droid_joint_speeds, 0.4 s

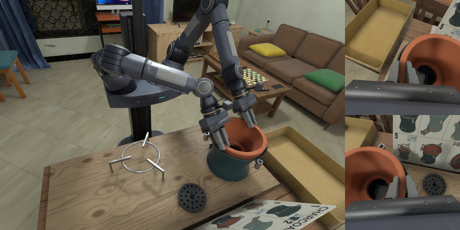R joints -11 70 42 65 87 -50 57, 677 115 1022, 64 18 -75, 30 -95 3, 16. L joints -12 34 -22 100 100 -13 84, 621 299 1022, 65 20 -73, 31 -95 2, 16. Torso joints 576. Base. Camera 998 -257 1526, -69 33 -64, 39 92 5

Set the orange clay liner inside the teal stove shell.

[0.00, 0.02, 0.00, -0.03, 0.01, 0.00, -0.02, 0.63, 0.00, 0.02, -0.01, -0.01, -0.02, 0.01, 0.02, 0.63, -0.001, 0.000, 0.000, 0.000]
